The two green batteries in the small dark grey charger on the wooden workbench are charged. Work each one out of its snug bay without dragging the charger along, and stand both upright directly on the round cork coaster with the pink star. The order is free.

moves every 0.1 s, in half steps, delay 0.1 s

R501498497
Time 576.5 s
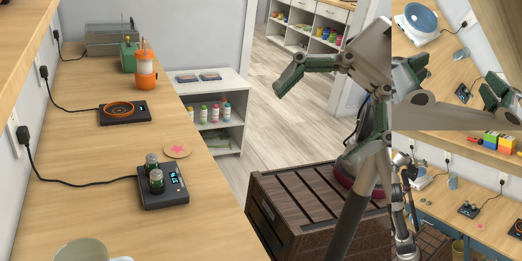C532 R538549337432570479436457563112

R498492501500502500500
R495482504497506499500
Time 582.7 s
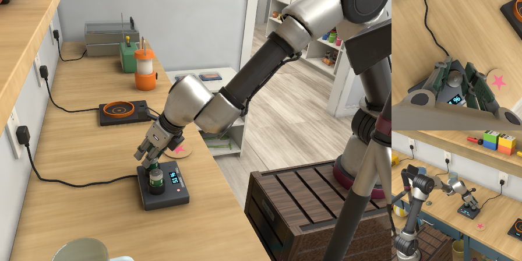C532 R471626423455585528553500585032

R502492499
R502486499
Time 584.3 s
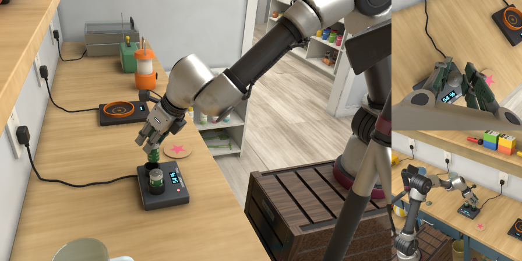C532 R473615426456585528554500584032

R551494586501526502500
R556498593500532500500
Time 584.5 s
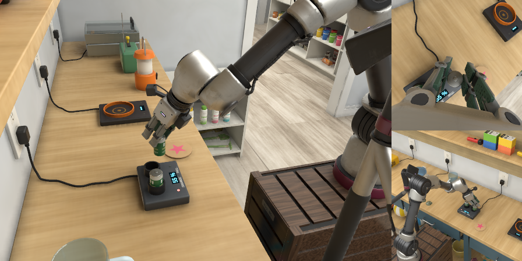C532 R477614434458585531560500580032

R555512591502532499500
R550528582502528499500
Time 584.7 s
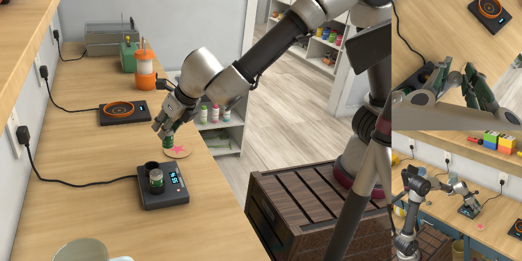C532 R483615444461585536569500573032

R539548563502518499500
R527558539500508500500
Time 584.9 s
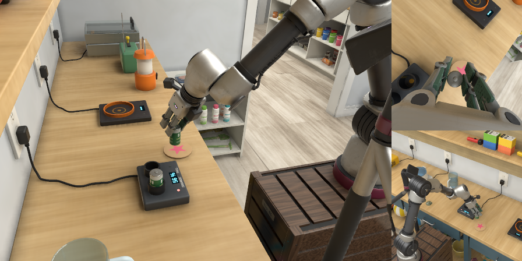C532 R487618453465585540575500566032

R515554518
R508542506
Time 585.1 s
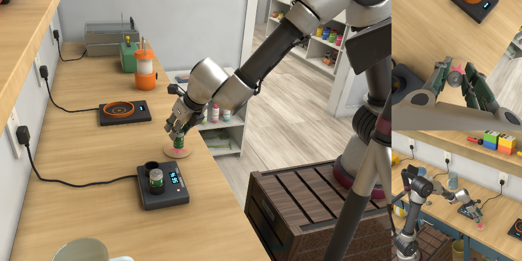C532 R489625456466585540576500565032

R504528499
R504516499
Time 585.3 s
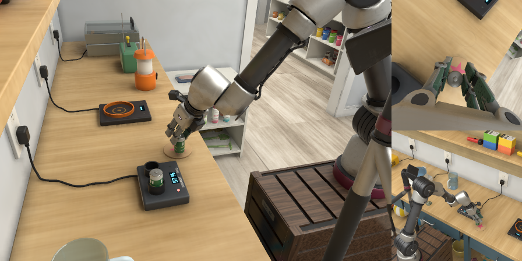C532 R489630457466585540576500565032

hold
hold
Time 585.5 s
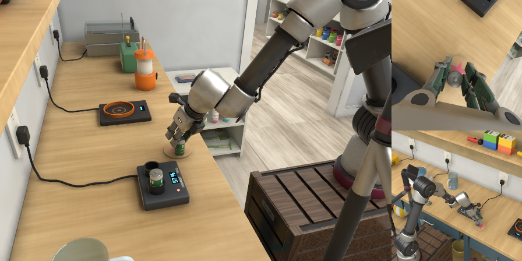C532 R490631457466585540576500565032

hold
R501498497
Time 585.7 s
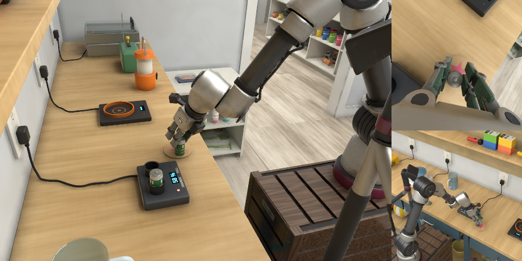C532 R490631457466585540576500565032

hold
R504496499
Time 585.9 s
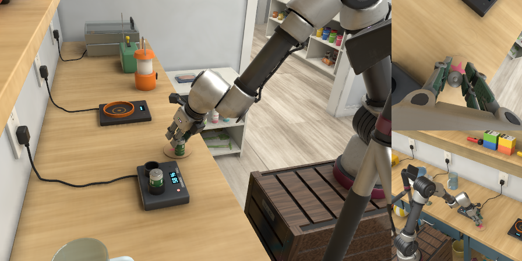C532 R490631457466585540576500565032

R504496499
hold
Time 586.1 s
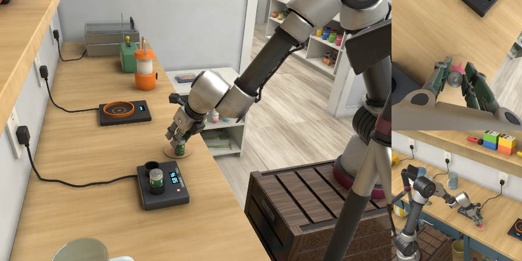C532 R490631457466585540576500565032

R501496497
hold
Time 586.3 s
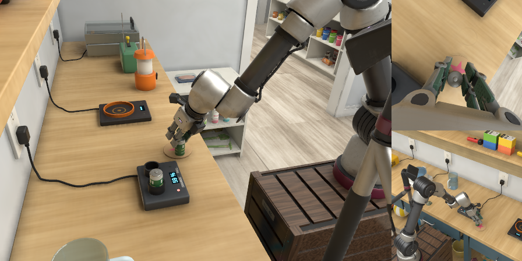C532 R490631457466585540576500565032

hold
R502496499500500500510
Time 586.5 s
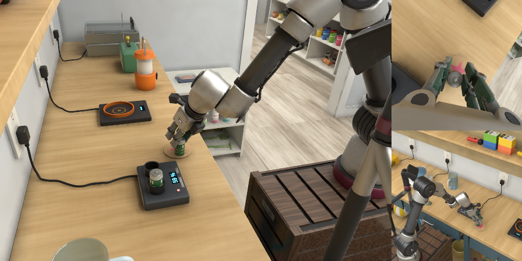C532 R490631456466585540576500565032

hold
hold
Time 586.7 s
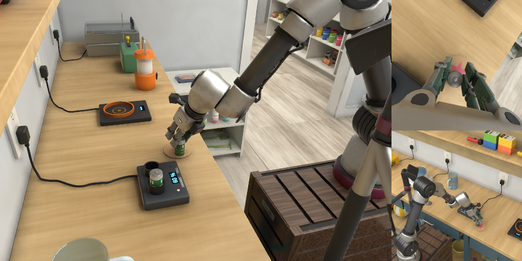C532 R490631457466585540576500565032

hold
hold
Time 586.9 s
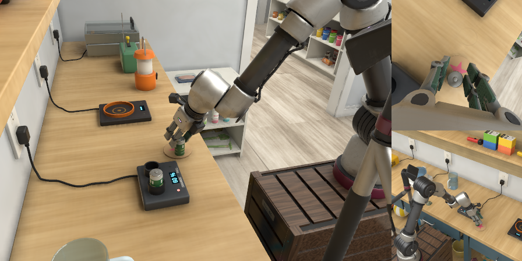C532 R490631457466585540576500565042

hold
hold
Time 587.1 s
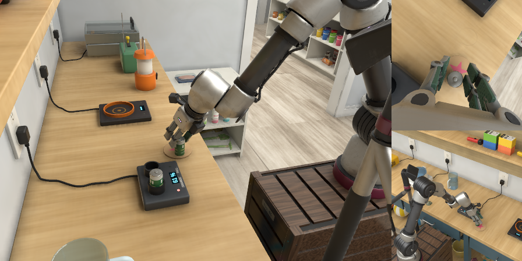C532 R490631457466585540576500565042

hold
R503486497
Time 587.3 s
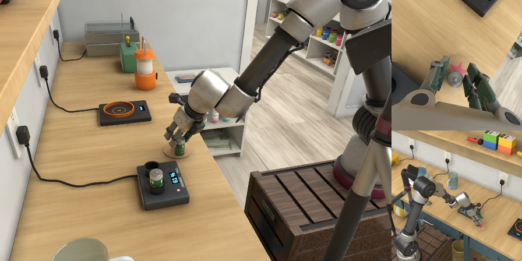C532 R490631457466585540576500565042

R503470497
R500446494
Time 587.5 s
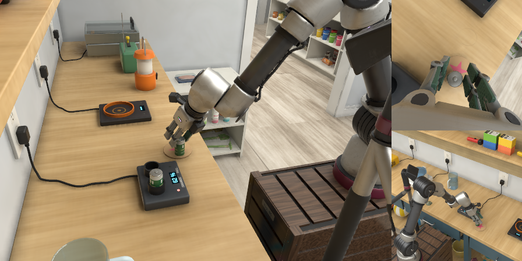C532 R490631457466585540576500565042

R498428488
R492422465500494500500
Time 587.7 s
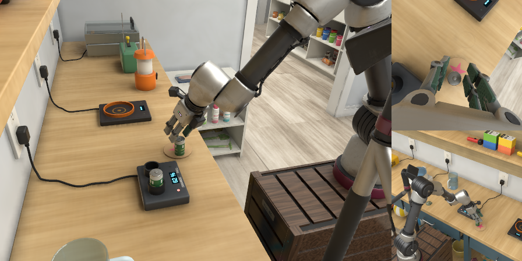C532 R489624456466585540576500565042

R488428441500486500510
R479448416502480499500
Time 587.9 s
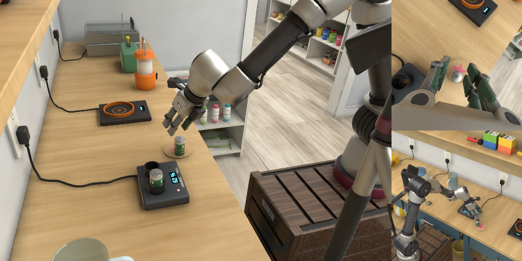C532 R489618454465585539575500566042

R476466400500478500500
R473486393500476500500
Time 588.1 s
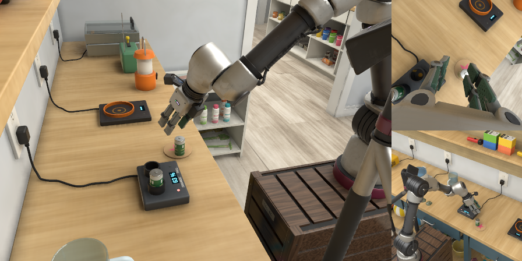C532 R486612443462585536569500573050

R472494391501476502500
R472498391500478500500
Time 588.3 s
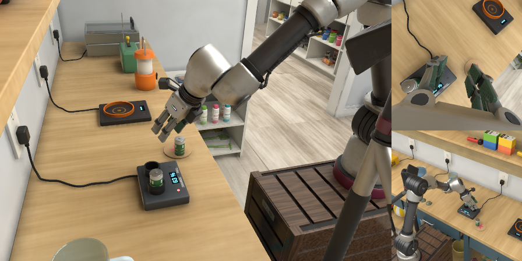C532 R484611435459585534564500577052

R475500394498482501500
R478506408498488501500
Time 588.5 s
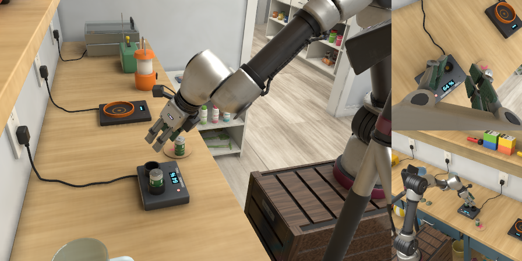C532 R480611421457585530556499583052

R482508426
R488514447
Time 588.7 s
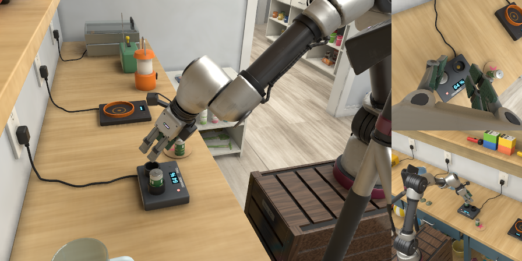C532 R478612412455585529554500584052

R494516466
R499512485
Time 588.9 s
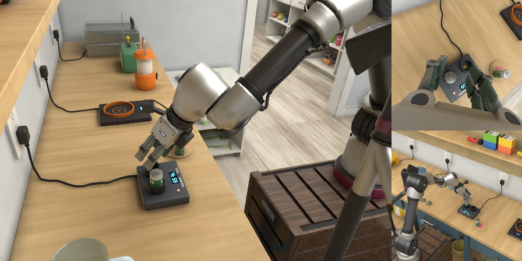C532 R477613407455585529554500584052

R502504495
hold
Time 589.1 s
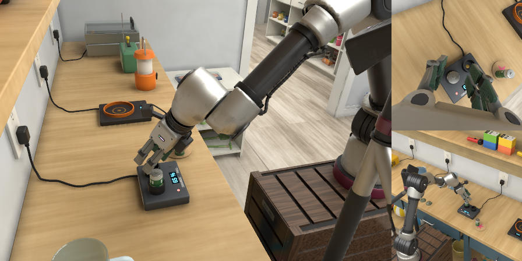C532 R476615406455585528554500584052

R502498499
hold
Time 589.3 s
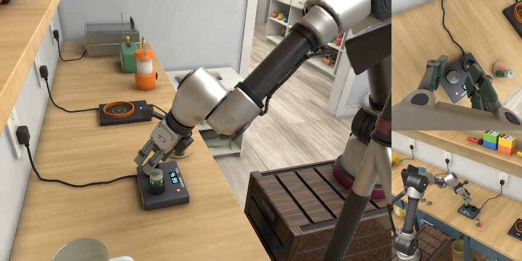C532 R477615406455585528553500585052

hold
hold
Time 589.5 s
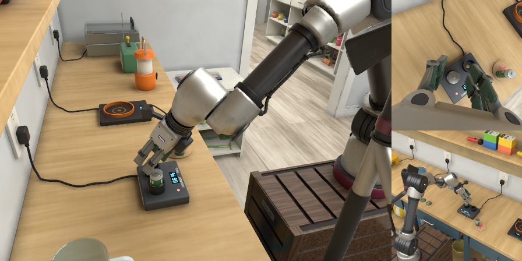C532 R476615406455585528553500585052

R502504499
R500514500
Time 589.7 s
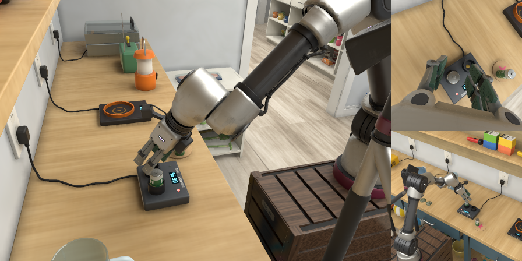C532 R476615406455585528553500585052

R499528503
R501534502
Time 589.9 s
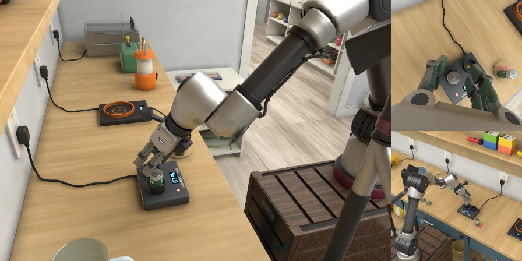C532 R476617406455585528553500585052

R502534499
R504528499
